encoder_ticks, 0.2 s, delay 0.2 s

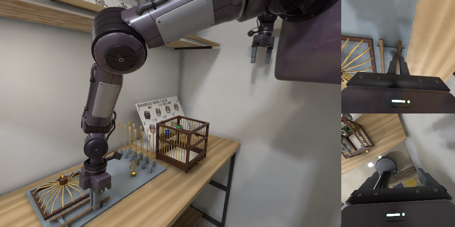R joints -17 139 23 111 -68 42 138, 439 -312 528, 0 0 -100, 0 -100 0, 110. L joints 54 54 -106 53 -44 2 26, 409 515 34, -4 10 -99, -94 -35 0, 9. Torso joints 944. Base. Camera -112 544 487, 83 -50 -27, -51 -86 4
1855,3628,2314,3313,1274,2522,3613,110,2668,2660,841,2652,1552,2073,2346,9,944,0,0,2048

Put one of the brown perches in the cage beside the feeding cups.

1856,3627,2314,3313,1274,2522,3613,110,2726,2746,859,2777,1490,2030,2349,6,944,0,0,2048
